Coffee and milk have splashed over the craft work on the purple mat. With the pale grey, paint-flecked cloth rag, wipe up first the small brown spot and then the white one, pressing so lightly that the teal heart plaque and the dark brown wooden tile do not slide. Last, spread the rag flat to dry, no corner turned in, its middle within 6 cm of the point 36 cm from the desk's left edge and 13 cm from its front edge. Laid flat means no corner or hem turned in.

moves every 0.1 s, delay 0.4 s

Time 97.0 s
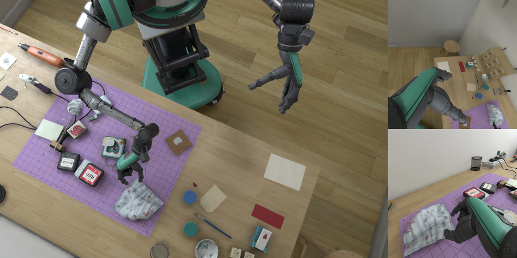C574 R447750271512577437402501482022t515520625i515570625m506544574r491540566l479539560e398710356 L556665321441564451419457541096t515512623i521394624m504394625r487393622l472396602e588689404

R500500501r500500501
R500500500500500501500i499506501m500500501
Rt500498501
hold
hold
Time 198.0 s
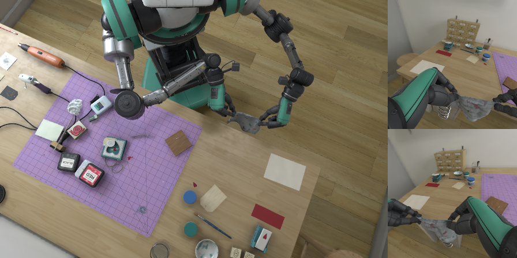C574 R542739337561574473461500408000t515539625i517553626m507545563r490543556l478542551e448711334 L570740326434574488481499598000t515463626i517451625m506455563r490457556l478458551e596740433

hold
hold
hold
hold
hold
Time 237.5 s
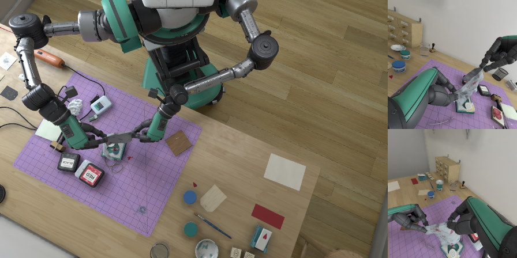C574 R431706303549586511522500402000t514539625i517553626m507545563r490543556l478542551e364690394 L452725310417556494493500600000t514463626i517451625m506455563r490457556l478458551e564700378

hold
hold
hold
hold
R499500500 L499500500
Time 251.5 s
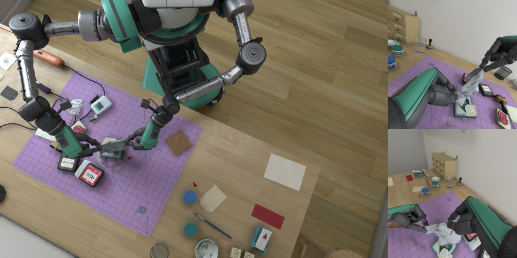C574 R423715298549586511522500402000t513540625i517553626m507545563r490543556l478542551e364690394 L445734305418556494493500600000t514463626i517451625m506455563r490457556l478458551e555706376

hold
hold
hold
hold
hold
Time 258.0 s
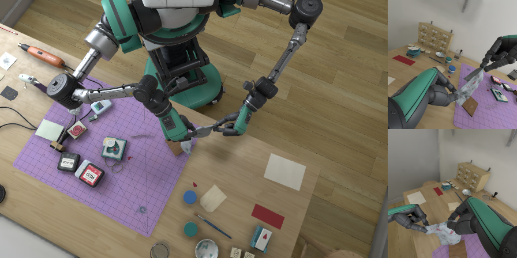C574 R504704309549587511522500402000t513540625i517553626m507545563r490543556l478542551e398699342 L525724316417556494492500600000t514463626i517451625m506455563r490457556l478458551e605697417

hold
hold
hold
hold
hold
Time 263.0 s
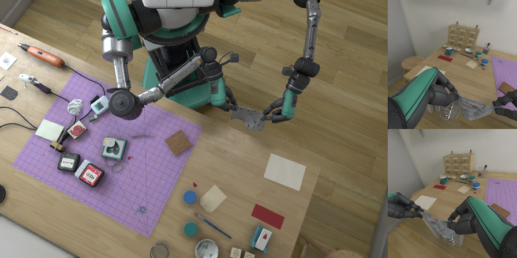C574 R542733339564574481472500404000t513539625i517553626m507545563r490543556l478542551e445710333 L571733327435575485478499597000t515463626i517451625m506455563r490457556l478458551e611698441

R493524485503502500500e487508501 L493524486503498497500
R492513482506502500500 L492512482505497496500
R490505480508502499500 L491504480507497496500
R490502479509503498500 L490502479508497495500
R490501478509503498500 L490501478509497495500e490489467
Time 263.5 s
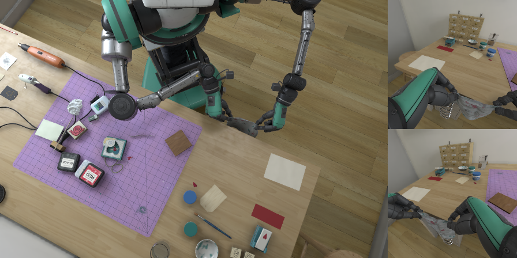C574 R540752334563575481469502405000t513539625i517553626m507545563r490543556l478542551e440717334 L569752323437576486476498597000t515463626i517451625m506455563r490457556l478458551e611702435

R490501478509503498500 L490500478509497495500
R490501478509503498500 L491500478509497495500
R490501479509502498500 L490501478508497495500
R490500477509501498500 L490501476508497495500
R489500475509501498500 L489501475509497494500
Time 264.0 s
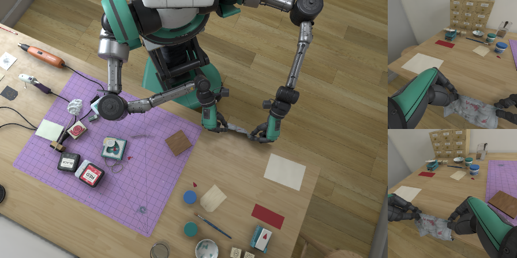C574 R535754324565576490465517408000t513539625i517553626m507545563r490543556l478542551e430717334 L564754312443582494470486595000t515463626i517451625m506455563r490457556l478458551e606698419

R489501473509501498500e485495501 L488501474509497494500
R488502473510500497500e485494501 L487501473509496494500
R488502472510500497500 L488501472509496494500
R488501472510500497500 L488501472509496493500
R489501475509500497500 L489501475507497494500
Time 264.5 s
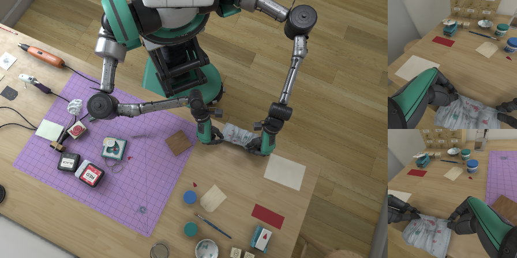C574 R530755312567574500464533413000t513540625i517553626m507545563r490543556l478542551e422716335 L559755300451587505464475590000t515463626i517451625m506455563r490457556l478458551e596696401

R491501479508499497500 L490502479506497495500
R492502482507499498500 L492502482505498496500
R493503484507499498500 L493502484504498496500
R494502487506500498500 L495502487503499496500
R495502490505500499500 L496502490503499497500
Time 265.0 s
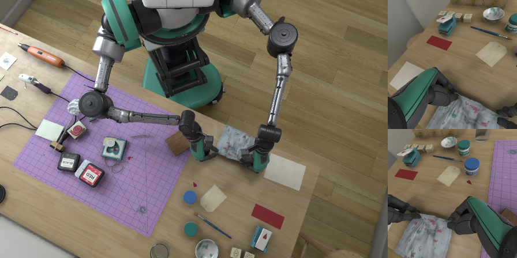C574 R525756299571569513466549420000t513540625i517553626m507545563r490543556l478542551e417715336 L554756287459590515456466583000t515463626i517451625m506455563r490457556l478458551e577696384

R498500494 L497501495
R500500498501500500500
L501499500
hold
hold
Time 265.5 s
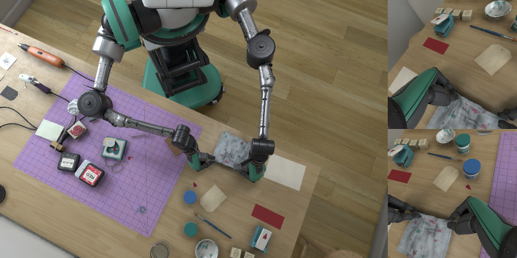C574 R522757293572566520468557425000t513540625i517553626m507545563r490543556l478542551e417715336 L551757281463591520452463580000t515463626i517451625m506455563r490457556l478458551e560699377

hold
hold
hold
R499500499499500500500 L499500499498499500500
R498500497498500501500 L498500497497499501500
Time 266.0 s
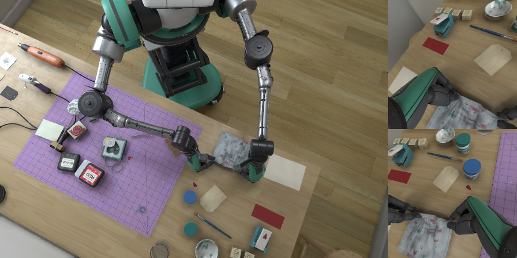C574 R522757293572566520468557425000t513540625i517553626m507545563r490543556l478542551e417715336 L551756281463591520452463580000t515463626i517451625m506455563r490457556l478458551e560699377

R497500496498500501500 L498500497497499501500
R498500496498500501500 L498500496497499501500
R498500496498500501500 L498501497496500501500
R499500497498500501500 L498501497497500501500
hold
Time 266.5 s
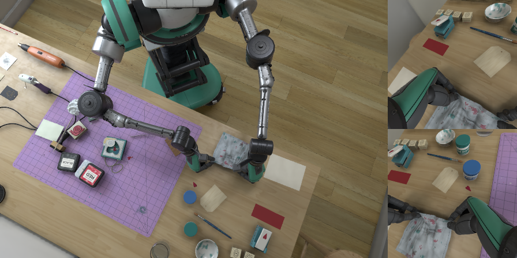C574 R522757292572567519468556424000t513540625i517553626m507545563r490543556l478542551e417715336 L551757280462591517452465580000t515463626i517451625m506455563r490457556l478458551e562699377

hold
hold
hold
R499500500499500500500i502484494 L500499500499500500500t502483494
R499500499498500501500t503510496i501490496m500499503r499499502l500499501 L500499500498500500500t501489496i501508497m500500502r500501502l500501501
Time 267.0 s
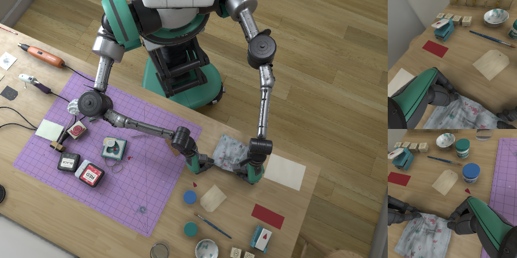C574 R521757290571568517467553422000t513540625i517553626m507545563r490543556l478542551e417715336 L550757279461591513452468581000t515463626i517451625m506455563r490457556l478458551e563699378

R499499499498500501500t503499499i500502499m500498507r500497506l501499503 L500499499t501500498i499494500m500501506r500502506l501501502
R500499500498500501500t502491499i498513500m500499507r500497509l501497506 L500499499498500501500t501507499i498485501m500503509r500503507l501502507
R498500499497500501500t502490500i498512500m500500506l501498507 L499500499497500502500t501508499i498482501m500501508r500501507
R498500498496500501500t501491500i499510500m500501504r500500504 L499500498496500502500i498488500m500501504
R497499497494500502500t500496500i500503500r500500502 L499501496494500502500t500503500m500500502r500500502l500501502
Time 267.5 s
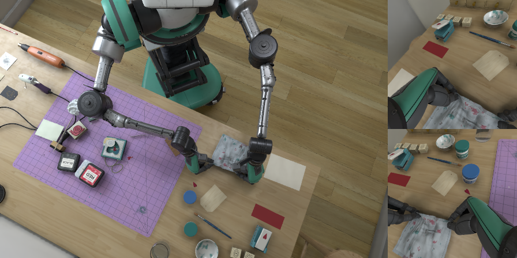C574 R521757290570569516467552421000t513539625i516553626m507544566r490542558l478541552e417715336 L550757279461592512452469582000t514464625i517450625m506456565r490459558l478459552e564699378

R497500496492500503500t500499500m499500502l500500501 L498502495493500503500i499494500m500499502r500500502l500500501e511499505
R496500494490500504500i500499500e498496500 L498502494491500503500l500500501
R496500494490500504500e498496500 L498502493491500504500i499494501
R494499494490500504500m500500501e497497500 L499502492490500504500
R492500493489500504500e495499501 L499503491489500505500
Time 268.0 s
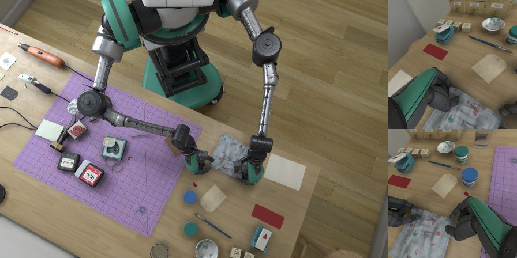C574 R520758289568573509465543417011t515529624i515565626m506544573r490540566l479539559e416715336 L549757277458591504453475584009t515471624i515438624m506457574r490460565l479461559e569699380

R489500491488500505500 L500502488487500505500i499496502
R486497491487500505500 L502499485486499505500
R481487498487500505500 L511489486488499505500
R477474506488501504500 L520476489491500504500
R475463513489501504500 L528464493493500503500i500502499
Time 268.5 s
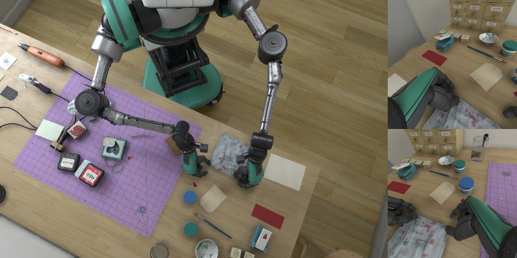C574 R516758284562578495463524410010t515529624i515564626m506544574r490540566l479539559e414714337 L549757271452587487454488588011t515471624i515435625m506456575r490460566l479461559e574701383

R475459519490500504500e476483508 L532460496493500502500i501504499
R480458526490500504500e478483508 L535459503493500503500
R484460532491500503500e483485507 L537459511492500503500i500502500
R488461533493500503500 L536461514492500503500
R489465531494500503500 L533466514493500503500
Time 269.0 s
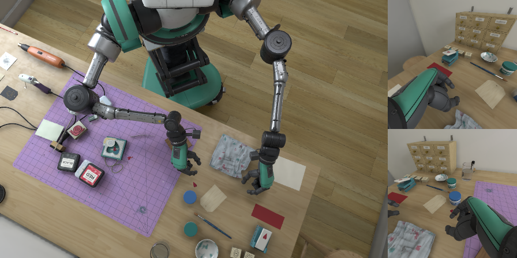C574 R504745287556580478461502408010t515529624i515564626m506544574r490540566l479539559e403709340 L559744266447580473455499589011t515471624i515434626m506456575r490460566l479461559e578701385

R492474522495500502500 L524474510495500502500
R495485514497499502500 L515484506497500501500
R498492507 L506492503
hold
hold
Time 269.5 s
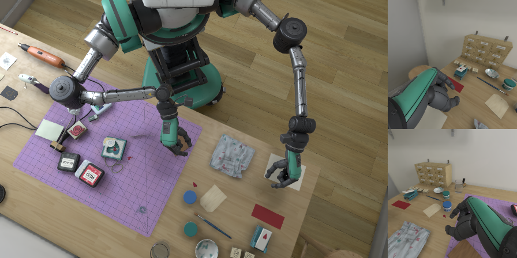C574 R497726301552578467461487409010t515529624i515564626m506544574r490540566l479539559e397703343 L576726271443574464454508588010t515471624i515436626m506456575r490460566l479461559e590698395

L500500500
R502501500t500503500i500497500 L498501500t499498500i500504500
R509507499501498499500t500505500i500495500 L492507503501502500500t500495500i501506500e501499502
R519514499502496498500t500505500i500494500 L484514508501504500500i501506500
R531522499503494498500t500505500i501494500 L475521512502506500500t500495500i501506500
